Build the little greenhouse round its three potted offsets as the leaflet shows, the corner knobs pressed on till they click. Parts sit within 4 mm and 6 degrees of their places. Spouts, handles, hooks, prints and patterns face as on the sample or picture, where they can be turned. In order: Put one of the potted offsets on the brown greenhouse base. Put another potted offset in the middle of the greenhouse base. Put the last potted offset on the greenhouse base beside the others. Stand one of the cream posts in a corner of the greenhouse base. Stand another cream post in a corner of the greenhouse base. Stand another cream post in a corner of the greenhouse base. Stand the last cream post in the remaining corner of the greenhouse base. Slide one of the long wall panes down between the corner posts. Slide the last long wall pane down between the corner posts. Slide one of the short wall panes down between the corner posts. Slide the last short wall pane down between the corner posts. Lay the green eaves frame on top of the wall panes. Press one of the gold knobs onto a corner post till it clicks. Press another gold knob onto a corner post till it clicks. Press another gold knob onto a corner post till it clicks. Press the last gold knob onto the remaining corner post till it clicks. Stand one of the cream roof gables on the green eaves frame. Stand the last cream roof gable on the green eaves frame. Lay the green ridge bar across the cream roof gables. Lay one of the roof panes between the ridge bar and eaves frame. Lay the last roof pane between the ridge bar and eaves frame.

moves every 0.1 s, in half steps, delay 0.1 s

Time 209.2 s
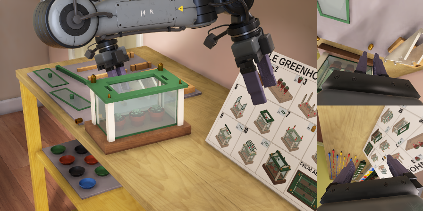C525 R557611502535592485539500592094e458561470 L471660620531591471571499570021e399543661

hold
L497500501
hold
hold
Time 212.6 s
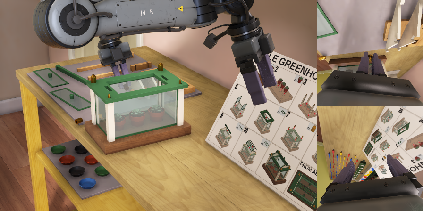C525 R557611502535592485539500592094e458562470 L474654619531593479593476529015e403541669

L531440479540538465500
L533444475538538464500
L534446473537538466500
L536448472537540466500
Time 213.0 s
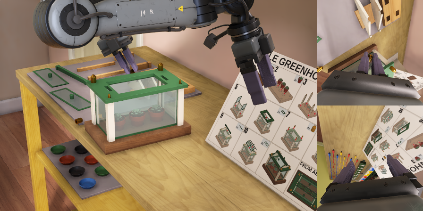C525 R557611502535592485539500592094e458562470 L480640615550586493586449491015e400539668

L537452471537542466500
L537454466537542466500
L538454464536542468500
L538458460535542470500
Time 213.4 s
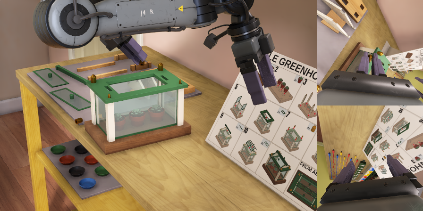C525 R557611502535592485539500592094e458561470 L488629608569572497562439451015e401543664

L540460459537544471500
L541464453537544471500
L544468450536542472500
L546476446538542473500
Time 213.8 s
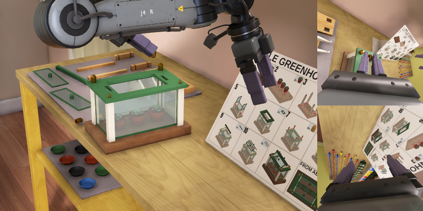C525 R557611502535592485539500592094e458561470 L497620598582557490526447419015e405547662

L548484442540544474500
L547496438539542476500
L547512438539538476500
L539532447536534479500
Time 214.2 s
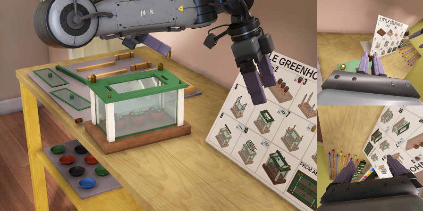C525 R557611502535592485539500592094e458561470 L508616585586545477489473404015e413552659

L528548462530528483500
L513548482518518488500
L503538493511508494500
L500522500
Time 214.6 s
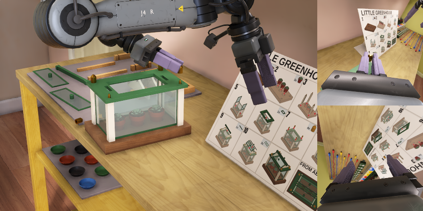C525 R557611502535592485539500592094e458561470 L514625577587538469467498406015e422558653

L500506500
hold
hold
hold
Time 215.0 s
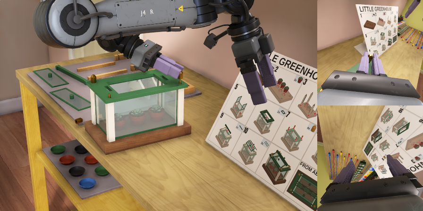C525 R557611502535592485539500592094e458561470 L514628576587539469466500406015e423559652

L500500500500502500500
hold
hold
hold
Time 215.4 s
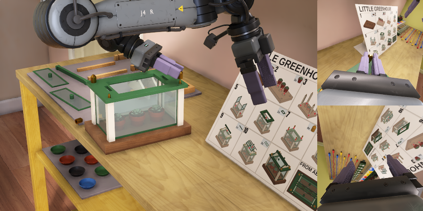C525 R557611502535592485539500592094e458561470 L514628576587539468465500406015e423558652

L502506501
L502510501
L503512499
L500512500
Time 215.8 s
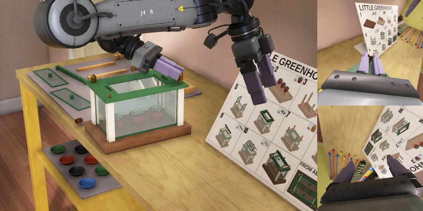C525 R557611502535592485539500592094e458561470 L515629577586539468465500406015e424559652

L500506500
hold
hold
L500508500499500502500
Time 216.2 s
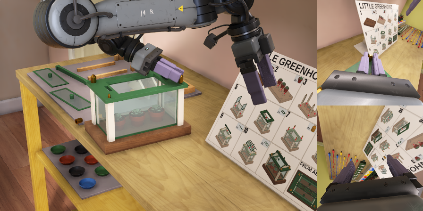C525 R557611502535592485539500592094e458561470 L515630576586539468465500406015e424559651

L497514501
hold
L497508501
hold
